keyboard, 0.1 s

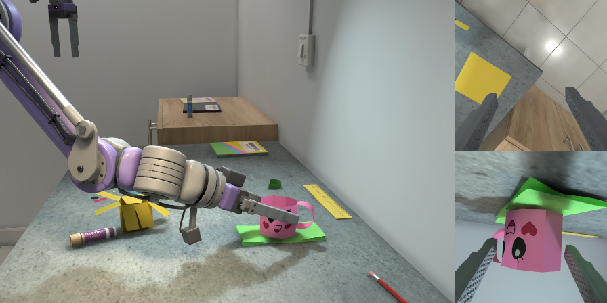R 87 303 757, 80 42 43, -48 -1 88, 80. L -475 50 1357, 0 100 0, -80 0 60, 80. Camera 354, 0 25 97, 100 0 0

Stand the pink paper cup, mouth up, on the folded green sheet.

R> a3 r9 s2
